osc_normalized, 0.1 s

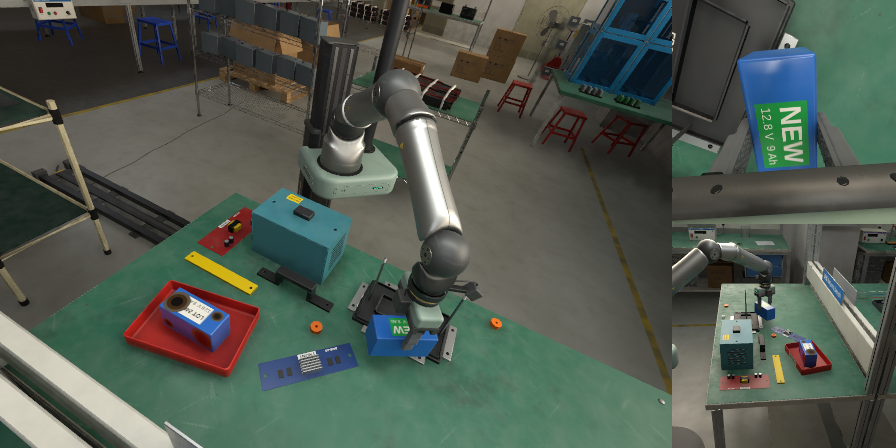R 691 -128 100, 0 0 -100, 95 -30 0, 56. Base. Camera 949 -491 662, -67 39 -63, 37 91 17

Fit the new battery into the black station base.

[-0.056, 0.058, 0.016, -0.003, -0.005, -0.101, 0.17, 0.000, 0.000, 0.000]
